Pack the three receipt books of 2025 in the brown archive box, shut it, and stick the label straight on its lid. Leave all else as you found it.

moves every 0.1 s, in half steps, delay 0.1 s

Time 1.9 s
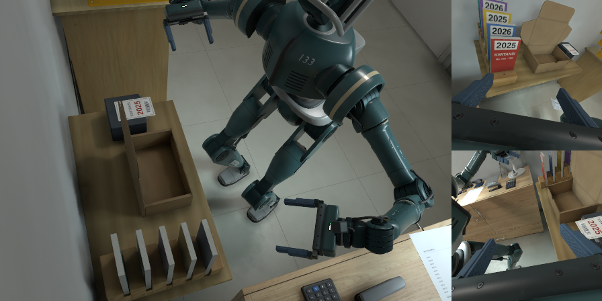C556 R506701473536545418407507463110e510734559 L567707336414544524522490597110e668713366

hold
R500494500 L500494500
R500482500e500482500 L500482500e500482500
R500470500e503468500 L500470500e500468500
R500468500e503466500 L500468500e501466501
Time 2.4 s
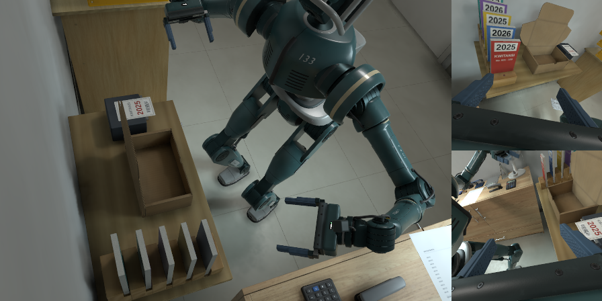C556 R506697473536545418407507463110e509731559 L567703336414544524522490597110e668709366

R500480500e501480499 L500482500e500480500
hold
hold
hold
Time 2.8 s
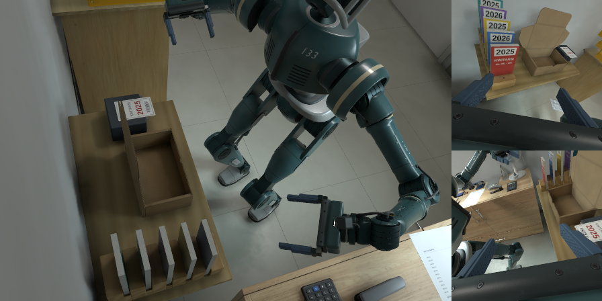C556 R506695473536545418407507463110e510728559 L567701336414544524522490597110e668707366

B500502498
B502506492
B503513484
B505520475
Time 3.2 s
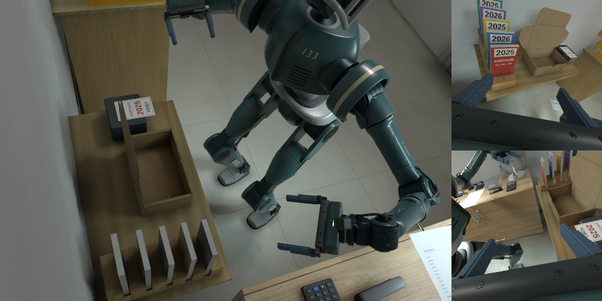C556 R507695473534545418407507465110e512728559 L565701334414544526524490597110e666707362

B507526468
B508530462
B509533458
B510535456
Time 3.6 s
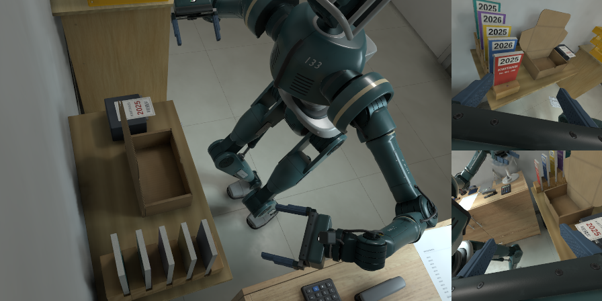C556 R512694472525545415403507475110e526728556 L555701327417544535534490594110e659707344

B510536455
B510535455
B509534457
B509531461
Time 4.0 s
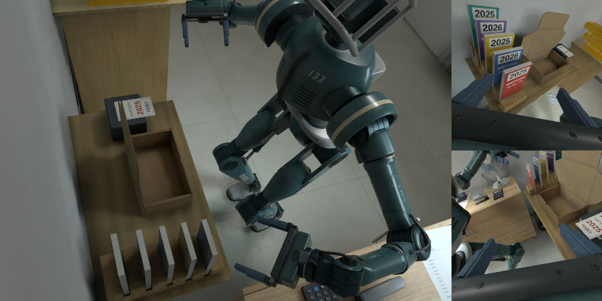C556 R517694469514545412401507488110e543728551 L542701320423544545546490588110e647707324

B507526467
B506521473
B504515481
B502509489
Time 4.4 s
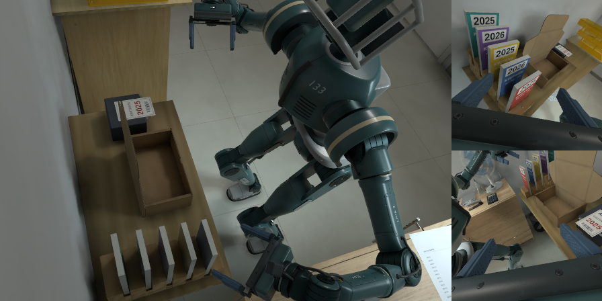C556 R520694466507545411400507496110e552728546 L532701316427544551553490584110e637707311

hold
hold
hold
hold
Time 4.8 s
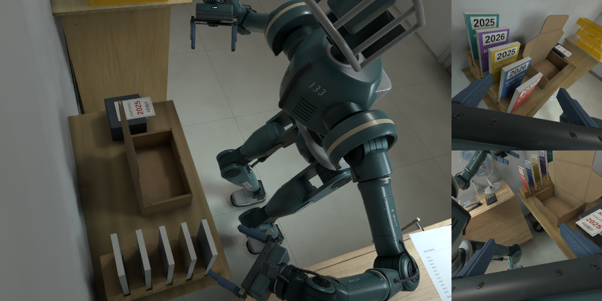C556 R521694466506545411400507497110e553728546 L532701316427544552553490584110e637707310

hold
R485504495502502501500 L488498501500494500500
R464508488504504502500 L475496502499486497500
R435512478508508501500 L455492502498478495500
R414516471512512503500 L440490502498470495500
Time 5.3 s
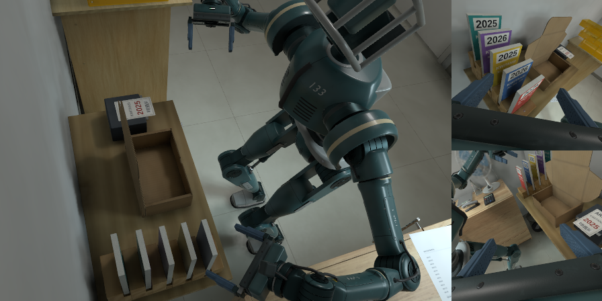C556 R516696465504547412400506498110e550724547 L528700316424546547548490587110e636703309

R402518470514514504500 L436488502498464495500e486440483
R399518471512514503500 L439490500498462495500e471472487
R397518470512516503500 L444488499498462495500e451504492
R395518470514516504500 L446490503498464495500e441516494
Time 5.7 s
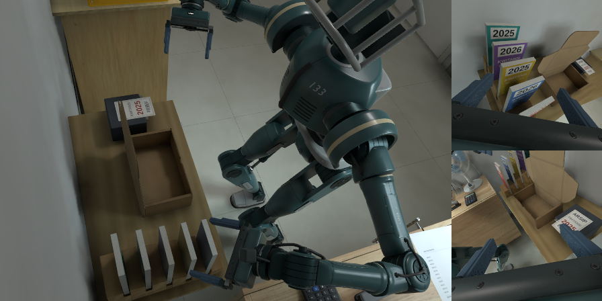C556 R496699459496555417400505508110e538715546 L516698317417550526524490596110e630697306

R395516471514516504500 L466496507496464494500e458508497
R398516473514514504500 L492506514495462491500
R420512478510512502500 L527518523495462491500
R445508485507508503500 L554528530495464491500
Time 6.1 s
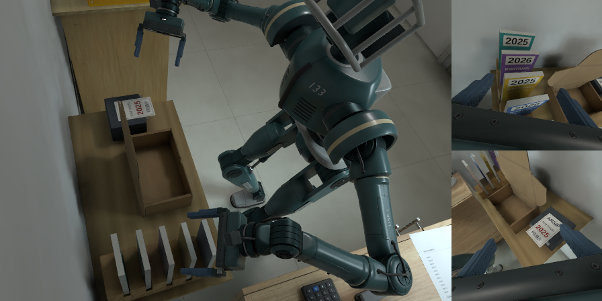C556 R475703453486563423402501518110e526712536 L511698319416555502498493600110e626697306

R473504492504506502500 L572534536493464490500
L574532536494466489500
L561526531495472491500
L543518521498480495500
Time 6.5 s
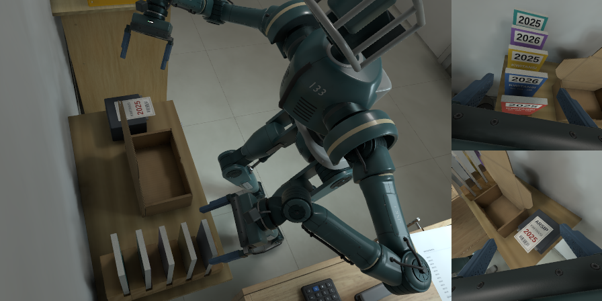C556 R470704452483564425402500522110e524712534 L525705326423560479473498596110e633690306

L524512510500490496500
hold
hold
L498500499500500500500
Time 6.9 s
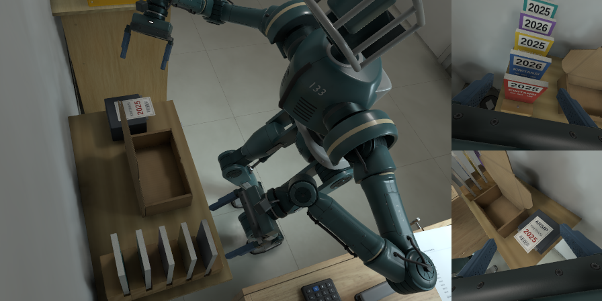C556 R470704452483564425402500522110e524712534 L529707328426562474467500594110e634690306

hold
hold
L494510499499500502500
L486522496
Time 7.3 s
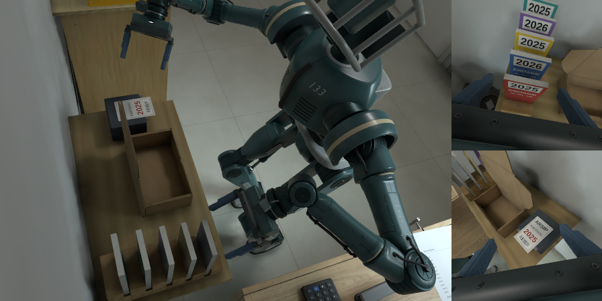C556 R470704452483564425402500522110e524712534 L529707328426561474467500594110e633690306

L479536493498500504500
L475542491498500505493
L477540492498500505500
L481530494498500504500
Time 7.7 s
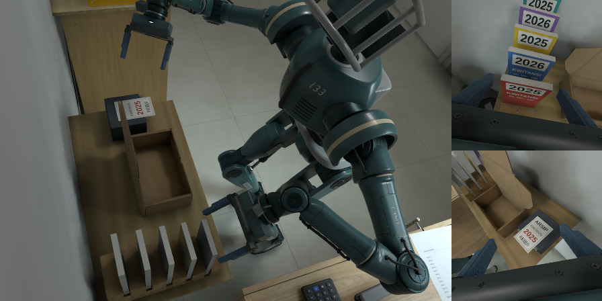C556 R470704452483564425402500522110e524712534 L525714327424559473467500594103e631696306

L489516495
L496506498
hold
L502498501499500502480
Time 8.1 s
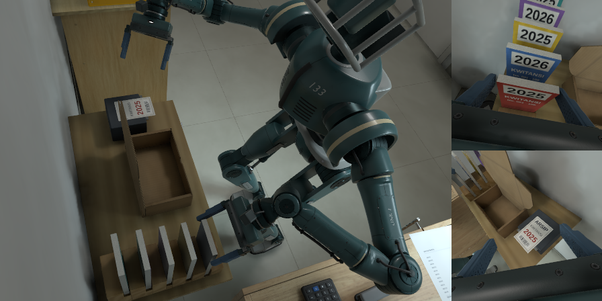C556 R470704452483564425402500522110e524712534 L523717326423558473467500594103e631698307

hold
L500500500
hold
hold
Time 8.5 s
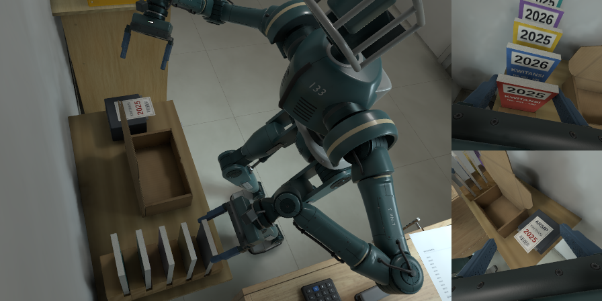C556 R470704452483564425402500522110e524712534 L523717326423557472467500594090e631698307

L500500500500500500492
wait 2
L500482500
L500460500
L499430502500502500500
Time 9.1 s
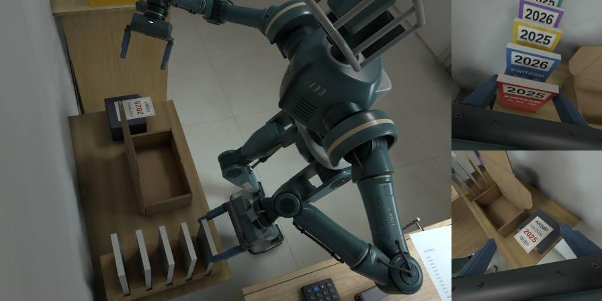C556 R470704452483564425402500522110e524712534 L523715326423557472467500594090e630697306

L496416509
L487426540497510492500
L477446577494518484500
L471464596489526480500
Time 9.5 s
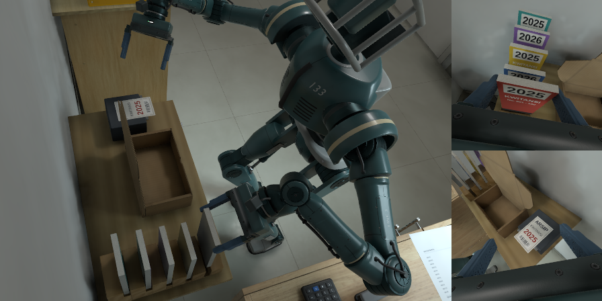C556 R470703452483564425402500522110e524712534 L521701331424560476471503596090e614702307

L470474594487528479500
R500500500 L473492578488530477500
L474504565490530478500
L475512557490530478500e439482519
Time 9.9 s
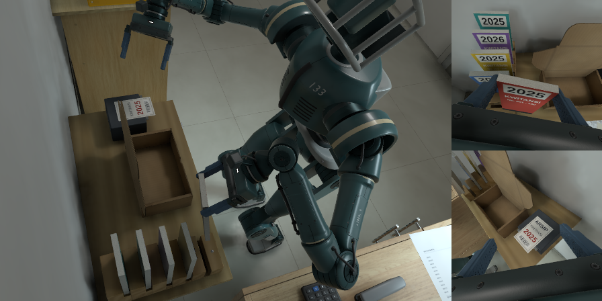C556 R470704452483564425402500522110e524712534 L515697349431571485493514599090e591702312

L477514553490528478500e451468513
L478516551489528475500e453464512
L477516549489528475500e454462515
L477516549490530478500e454464521
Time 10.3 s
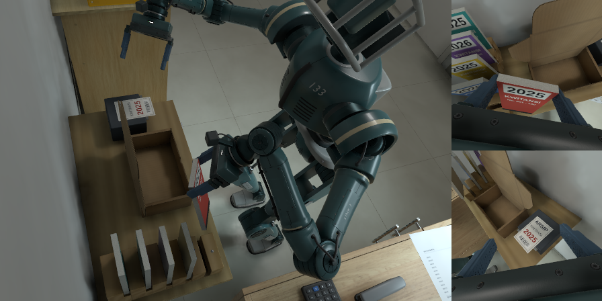C556 R470704452483564425402500522110e524712534 L510700360441581492516521596090e580695315

L478516549490530478500e459460519
L478516549488530477500e454462526
L477514547488528477500e456460526
L477514547488528477500e452466534
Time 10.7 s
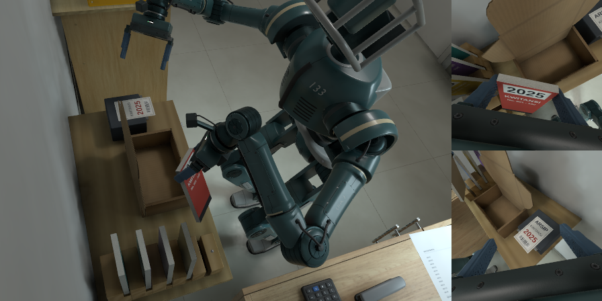C556 R470704452483564425402500522110e524712534 L506703370454589496540524589090e571687320

L478514549490528478500e454462536
Re499502497 L478514549491528476500e454464541
L477514547489528475500e453468547
L478514545488530477500e457462549
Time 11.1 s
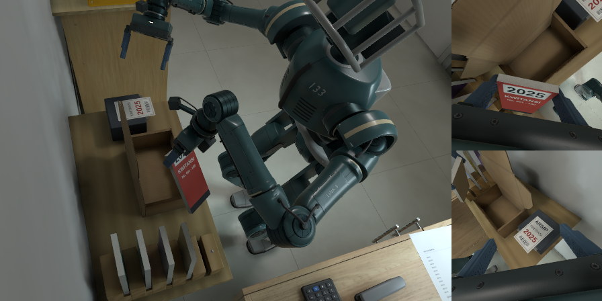C556 R470704452483564425402500522110e524712534 L501707380469595498561521577090e561680329

L480514546488530477500e456464555
L480512546488528477500e459462559
L479512548488528477500e458468567
L477514547488528477500e463468569
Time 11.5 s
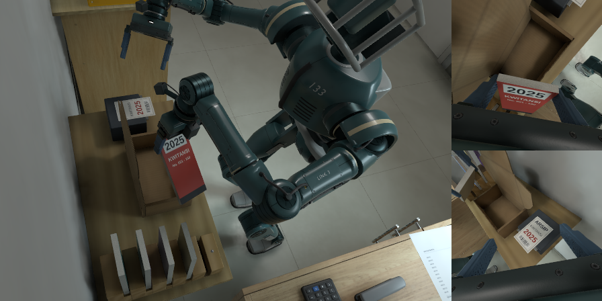C556 R470704452483564425402500522110e524712534 L497710390485599494578515560090e552673340

L478514545488528477500e465470574
L476512544488528477500e467478581
L480510541489528480500e468482584
L484508532492522483500e479484569
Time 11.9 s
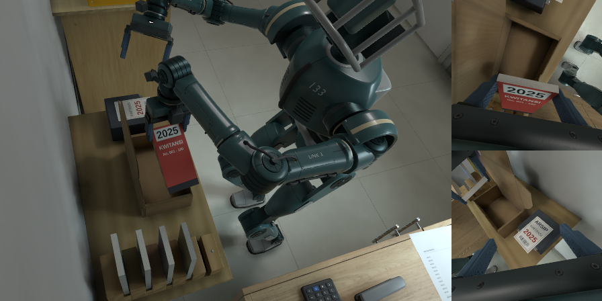C556 R470704452483564425402500522110e524712534 L492713399500599488591505542090e545668357

L489504521494514489500e487490551
L495502511e492494527
L498502504498502499500
L500500500
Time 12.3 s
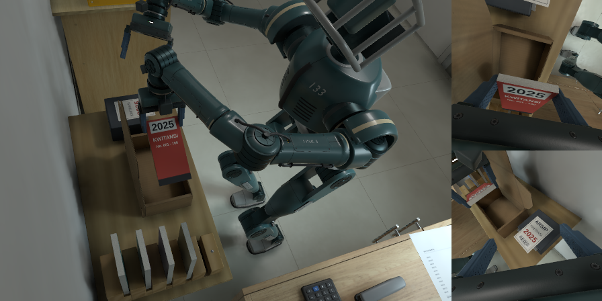C556 R470704452483564425402500522110e524712534 L490714403506599484594500534090e544667363

hold
L500502500
L496514498
L492532494
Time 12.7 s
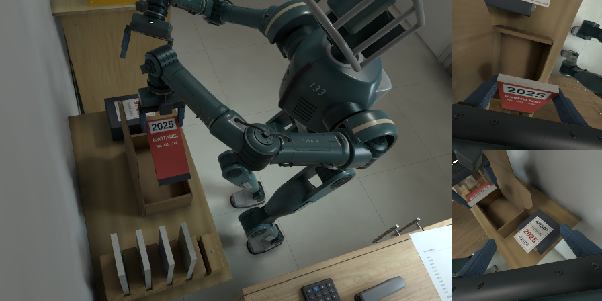C556 R470704452483564425402500522110e524712534 L490715403505599484594500533090e544667363

L484560491
L480582487498500499500
L481590489
L483586495
